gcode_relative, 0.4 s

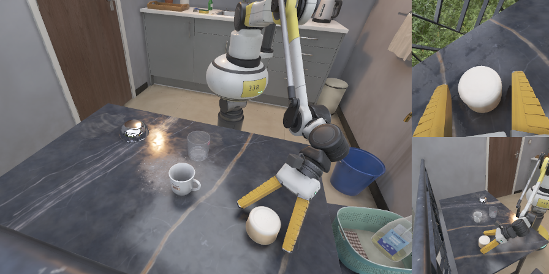R 728 -440 739, 13 -76 -64, -99 -17 0, 111. Camera 882 -699 1201, -68 41 -61, 48 88 5

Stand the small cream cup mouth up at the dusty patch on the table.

G91 G1 X0.9 Y0.1 Z0.0 A0.0 B0.0 C0.0 S50.2
